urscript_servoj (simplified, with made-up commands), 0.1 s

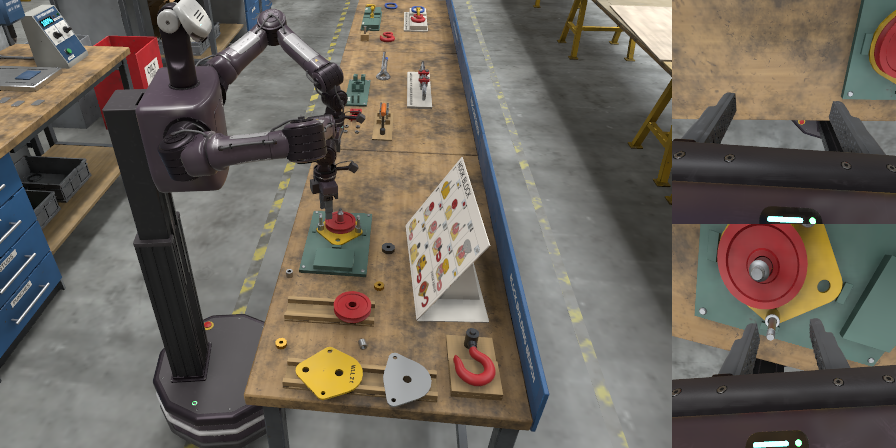R joints 102 13 -112 101 -69 8 -16, 421 -8 961, 0 0 -100, 24 -97 0, 50. L joints 121 43 -128 109 -69 16 137, 462 222 1023, -1 0 -100, -25 -97 1, 93. Torso joints 791. Base. Camera 371 -1364 1920, 5 80 -60, 100 -7 -1
right: servoj([1.7802, 0.2287, -1.9564, 1.7702, -1.1972, 0.1328, -0.2809])
right: rq_move(140)
left: servoj([2.1172, 0.7582, -2.2260, 1.9042, -1.2012, 0.2878, 2.3914])
left: rq_move(39)
set_torso([0.791])
set_base([0.000, 0.000, 0.0000])

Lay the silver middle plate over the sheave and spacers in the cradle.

right: servoj([1.7666, 0.2872, -1.9490, 1.6745, -1.2232, 0.1601, -0.1762])
left: servoj([2.0536, 0.6489, -2.1980, 1.8318, -1.1665, 0.2922, 2.3463])
left: rq_move(132)
set_base([0.000, 0.000, 0.0004])
